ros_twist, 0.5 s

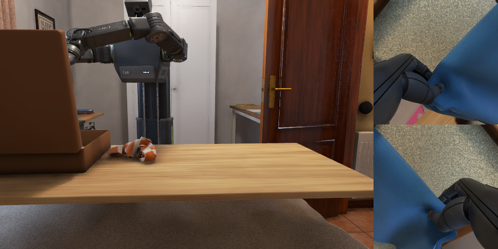R 716 -203 1088, 11 6 -99, 89 44 13, 2, tips 15 39 101, 14 55 105, 3 52 105, -11 49 103, -24 49 92. L 661 -30 1087, 12 2 -99, -98 -14 -13, 0, tips 18 -42 100, 13 -55 105, 3 -50 105, -10 -47 103, -23 -48 92. Base. Camera 1378 597 1090, -96 -25 -15, -25 97 0

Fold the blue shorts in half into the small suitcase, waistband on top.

right_twist: {linear: {x: -0.015, y: -0.005, z: -0.092}, angular: {x: 0.03, y: -0.04, z: 0.01}}
right_gripper: {position: 0.000}
right_thumb: {thumb_x: 0.000, thumb_y: 0.000, thumb_z: 0.000}
right_index: {index_x: 0.000, index_y: 0.000, index_z: 0.000}
right_middle: {middle_x: 0.000, middle_y: 0.000, middle_z: 0.000}
right_ring: {ring_x: 0.000, ring_y: 0.000, ring_z: 0.000}
right_little: {little_x: 0.000, little_y: 0.000, little_z: 0.000}
left_twist: {linear: {x: -0.015, y: -0.004, z: -0.091}, angular: {x: 0.02, y: -0.07, z: 0.00}}
left_gripper: {position: 0.000}
left_thumb: {thumb_x: 0.000, thumb_y: 0.000, thumb_z: 0.000}
left_index: {index_x: 0.000, index_y: 0.000, index_z: 0.000}
left_middle: {middle_x: 0.000, middle_y: 0.000, middle_z: 0.000}
left_ring: {ring_x: 0.000, ring_y: 0.000, ring_z: 0.000}
left_little: {little_x: 0.000, little_y: 0.000, little_z: 0.000}
cmd_vel: {linear: {x: 0.000, y: 0.000}, angular: {z: 0.000}}
